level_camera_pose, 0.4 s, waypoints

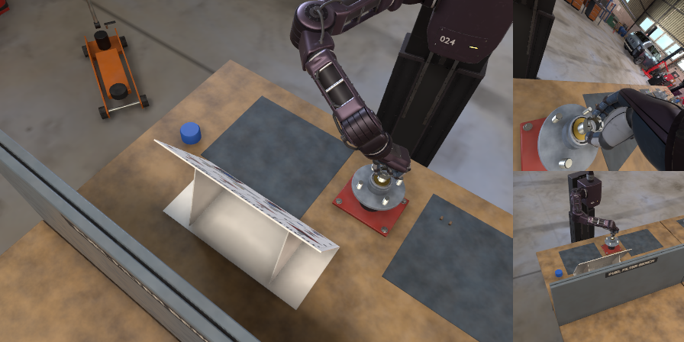R 306 815 534, 0 100 0, 100 0 0, 25, tips 13 20 105, 20 58 105, 6 58 105, -9 36 47, -18 35 43. Base. Camera 974, 0 84 55, 100 0 0
R576704384500600500600500500025t500500500i500500500m500500500r500500500l500500500 B500500500

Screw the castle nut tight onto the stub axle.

R576709385500600500600500500011t501515496i500494499m500493497
